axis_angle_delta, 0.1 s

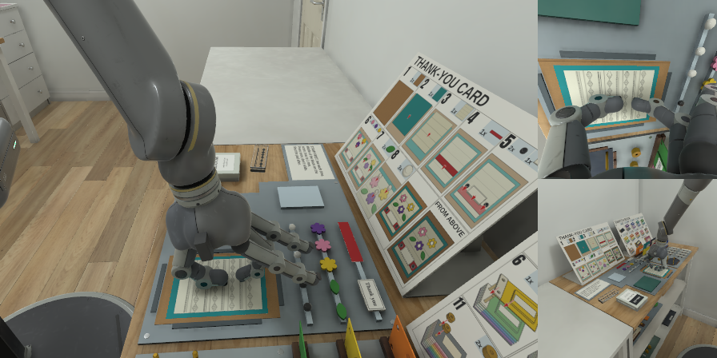R 473 -333 10, 19 -7 -98, 91 -36 20, 11, tips 0 -18 158, 30 122 159, 0 16 160, -30 122 160. Base. Camera 373 -653 436, 36 73 -57, 90 -43 2

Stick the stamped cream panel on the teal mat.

position: 0.0 -0.1 -0.4; rotation: -0.52 -0.85 0.02 0.4; gripper: 1.2; thumb: 0.0 0.0 0.0; index: 0.0 0.3 -0.3; middle: 0.0 0.0 0.0; ring: 0.0 0.4 -0.4
base: 0.0 0.0 0.0
